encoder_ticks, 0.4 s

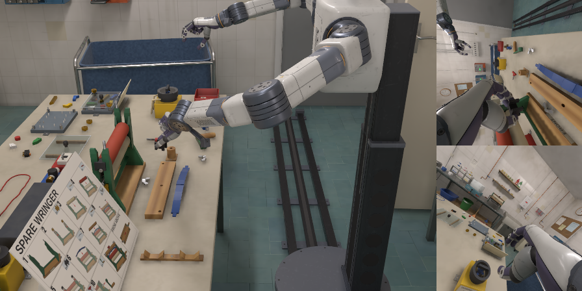R joints 84 89 -93 116 -154 34 -111, 574 -440 333, 49 -4 -87, 87 -8 50, 52, tips 15 13 124, 24 80 125, 7 80 125, -10 40 66, -22 39 59. L joints 74 49 -99 91 -62 19 74, 623 139 166, 69 -16 -71, 23 97 0, 23, tips 15 -27 124, 24 -65 126, 6 -65 125, -10 -42 56, -22 -41 51. Torso joints 781. Base. Camera 348 1574 882, 6 -89 -45, -100 -5 -2
3007,3062,985,3366,294,2436,785,52,15,13,124,24,80,125,7,80,125,-10,40,66,-22,39,59,2890,2600,920,3081,1348,2266,2892,23,15,-27,124,24,-65,126,6,-65,125,-10,-42,56,-22,-41,51,781,0,0,2048

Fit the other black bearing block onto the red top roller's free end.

3007,3063,985,3365,295,2436,784,52,15,13,124,24,81,125,7,81,125,-10,40,66,-22,39,59,3052,2452,801,2986,1290,2223,3140,8,16,-43,120,23,-56,123,6,-57,122,-11,-43,55,-21,-41,51,781,0,0,2048
